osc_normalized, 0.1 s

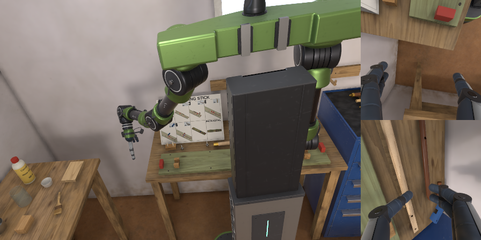R 481 -273 122, 56 -8 -83, 82 -11 56, 32, tips 0 -25 146, 12 24 147, -12 24 147. L 441 597 142, 0 -1 -100, -100 0 0, 126, tips 0 75 145, 12 -74 147, -12 -74 147. Base. Camera -731 224 1171, 80 5 -60, -5 -99 -15

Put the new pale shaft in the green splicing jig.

[0.000, -0.004, -0.001, 0.000, 0.000, 0.000, 0.49, 0.000, 0.000, 0.000, 0.000, 0.000, 0.000, 0.000, 0.000, 0.000, 0.000, -0.004, 0.002, 0.000, 0.000, 0.000, -1.00, 0.000, 0.000, 0.000, 0.000, 0.000, 0.000, 0.000, 0.000, 0.000, -0.030, 0.110, 0.034]
